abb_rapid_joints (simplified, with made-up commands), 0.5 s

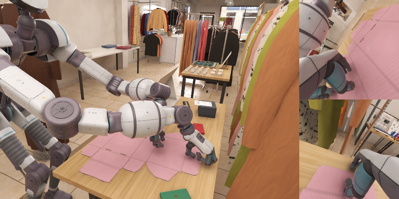R joints 93 13 -65 52 35 -65 63, 997 -58 0, -4 15 -99, 93 -35 -9, 21, tips 24 29 133, 25 86 134, 8 54 93. L joints 75 22 -45 85 70 -71 -67, 806 -7 37, 33 -6 -94, 15 99 0, 37, tips 21 -29 153, 30 -86 154, 6 -87 154. Torso joints 418. Base. Camera 918 -781 581, -20 90 -38, 97 24 4
T_ROB_R: MoveAbsJ [92.5,13.4,-65.2,52.4,34.9,-65.1,63.3], v10, fine, tool0;
T_ROB_R: g_MoveTo 20.7;
T_ROB_R: Set_thumb [24.0,29.3,133.0];
T_ROB_R: Set_index [25.4,86.4,134.0];
T_ROB_R: Set_middle [8.4,54.4,92.7];
T_ROB_L: MoveAbsJ [74.6,22.3,-44.6,84.6,69.7,-71.1,-67.1], v10, fine, tool0;
T_ROB_L: g_MoveTo 37.3;
T_ROB_L: Set_thumb [21.2,-29.1,153.2];
T_ROB_L: Set_index [29.7,-86.5,154.4];
T_ROB_L: Set_middle [5.8,-87.0,154.2];
Set_torso [417.8];
Set_base [0.0,0.0,0.0];

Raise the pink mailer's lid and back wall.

T_ROB_R: MoveAbsJ [92.1,12.8,-65.3,50.8,34.7,-64.0,62.9], v20, fine, tool0;
T_ROB_R: g_MoveTo 22.0;
T_ROB_R: Set_thumb [24.0,29.1,133.1];
T_ROB_R: Set_index [25.1,87.7,135.2];
T_ROB_R: Set_middle [8.4,54.5,92.7];
T_ROB_L: MoveAbsJ [73.7,21.7,-44.9,82.4,69.5,-69.6,-69.1], v40, fine, tool0;
T_ROB_L: Set_thumb [21.3,-28.8,153.2];
T_ROB_L: Set_index [29.7,-86.4,154.6];
T_ROB_L: Set_middle [6.0,-87.6,154.3];
Set_base [0.1,0.0,0.0];
